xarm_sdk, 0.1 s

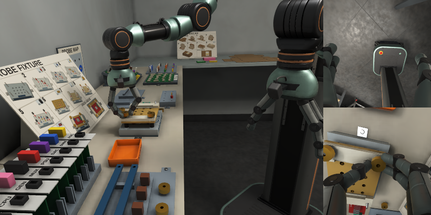R 623 -265 82, 0 0 -100, 89 -46 0, 15, tips 0 -16 144, 12 15 146, -12 16 146. L 484 183 114, 0 0 -100, 0 -100 0, 126, tips 0 75 145, 12 -74 147, -12 -74 147. Base. Camera 941 367 348, -56 -75 -35, -79 61 -5
right.set_servo_cartesian([622.6, -265.0, 82.1, -179.9, 0.1, 62.5])
right.set_gripper_position(99)
right.move_thumb(0.0, -16.5, 144.4)
right.move_index(11.5, 14.6, 146.0)
right.move_middle(-11.5, 16.0, 146.0)
left.set_servo_cartesian([484.3, 182.6, 113.9, 180.0, 0.1, 0.0])
left.set_gripper_position(850)
left.move_thumb(0.0, 75.2, 145.4)
left.move_index(11.5, -74.1, 146.5)
left.move_middle(-11.5, -74.1, 146.5)
base.move(0.0, 0.0, 0.0)

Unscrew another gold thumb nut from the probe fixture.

right.set_servo_cartesian([623.2, -265.7, 82.6, -179.9, 0.0, 91.6])
right.set_gripper_position(2)
right.move_thumb(0.0, -0.1, 137.4)
right.move_index(11.5, 1.3, 141.1)
right.move_middle(-11.5, 2.6, 141.1)
left.set_servo_cartesian([484.2, 182.6, 113.9, 180.0, 0.1, 0.0])
base.move(0.0, -0.1, 0.0)
